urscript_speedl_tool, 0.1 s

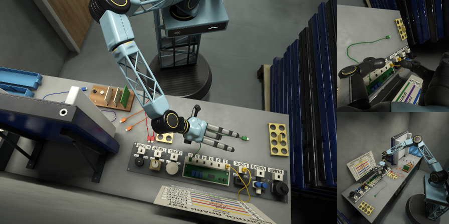R 178 903 246, 75 66 2, 58 -65 -49, 34, tips 0 -30 157, 30 125 157, 0 28 160, -30 125 157. Base. Camera 1140, -3 93 37, 100 3 0

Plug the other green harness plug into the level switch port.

speedl(in_tool([0.074, 0.057, 0.079, 0.19, 0.04, -1.08]), a=5)
rq_move(197)
set_thumb([0.000, 0.000, 0.000])
set_index([0.000, 0.000, 0.000])
set_middle([0.000, 0.000, 0.000])
set_ring([0.000, 0.000, 0.000])
set_base([0.000, 0.000, 0.00])
